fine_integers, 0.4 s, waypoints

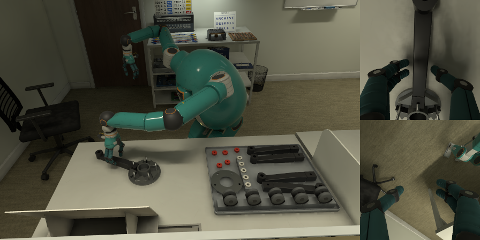R 284 -472 192, 1 0 -100, -35 94 0, 67, tips 0 -43 145, 12 41 147, -12 42 147. L 617 95 41, 1 0 -100, -85 -53 -1, 43, tips 0 31 145, 12 -30 147, -12 -30 147. Base. Camera 797 1037 872, -42 -71 -56, -85 53 -3
28435,-47180,19246,-5563,30859,-36,6706,0,-4268,14538,1152,4142,14690,-1152,4154,14656,61716,9538,4058,-27460,15201,-144,4340,0,3073,14550,1152,-2978,14701,-1151,-2977,14654,0,0,0

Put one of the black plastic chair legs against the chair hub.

28401,-47169,19257,-5562,30858,-35,6713,0,-4310,14536,1151,4165,14687,-1151,4197,14653,61718,9551,2648,-27463,15185,-167,4314,0,3089,14544,1151,-2989,14695,-1151,-2938,14646,2,-4,0
